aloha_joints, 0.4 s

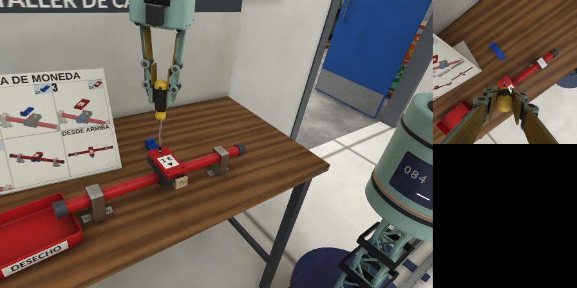R joints 37 40 101 0 39 -81, 661 -467 1108, 0 0 -100, -70 72 0, 32. Torso joints 286. Base. Camera 980 128 1420, -55 -63 -55, -80 59 12
[0.638, 0.700, 1.756, 0.004, 0.688, -1.410, 0.18, 0.286, 0.000, 0.000, 0.000]

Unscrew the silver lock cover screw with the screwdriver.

[0.637, 0.704, 1.754, 0.000, 0.680, -1.994, 0.00, 0.285, 0.000, 0.000, 0.000]
